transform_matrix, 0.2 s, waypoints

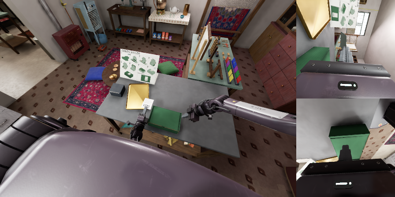R 489 -125 923, -3 42 -91, -100 -6 0, 0. L 454 162 931, 100 6 0, 0 0 100, 0. Base. Head 20 56. Camera 118 19 1605, 53 19 -83, 34 -94 0
right matrix: 0.051 -0.998 -0.026 0.489 -0.904 -0.057 0.423 -0.125 -0.424 0.002 -0.906 0.923; gripper: 0.000
left matrix: -0.059 0.003 0.998 0.454 0.998 0.001 0.059 0.162 0.000 1.000 -0.003 0.931; gripper: 0.000
base: 0.000 0.000 0.000
head: 0.347 0.976

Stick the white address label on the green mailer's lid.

right matrix: 0.051 -0.998 -0.027 0.492 -0.902 -0.058 0.427 -0.123 -0.428 0.003 -0.904 0.922
left matrix: -0.059 0.005 0.998 0.456 0.998 0.003 0.059 0.164 -0.002 1.000 -0.005 0.930
base: -0.011 -0.029 -0.011
head: 0.346 0.976
